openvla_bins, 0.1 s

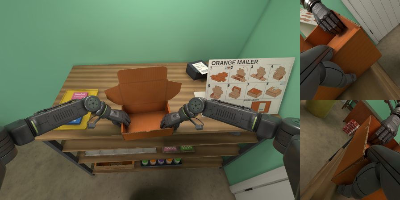R 95 149 677, -6 65 75, -99 3 -11, 27, tips 13 19 105, 18 59 106, 4 59 105, -11 59 102, -23 60 92. L -140 133 685, 6 65 76, -100 7 2, 4, tips 13 -42 103, 17 -59 105, 3 -58 105, -11 -57 102, -23 -68 92. Base. Head -3 49. Camera 630, 0 -65 -76

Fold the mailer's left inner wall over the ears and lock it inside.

128 128 128 128 128 128 38 128 128 128 128 128 128 128 128 128 128 128 128 128 128 128 128 130 131 128 128 128 0 128 130 129 128 127 128 128 127 128 128 128 128 128 128 128 128 128 128 128 128
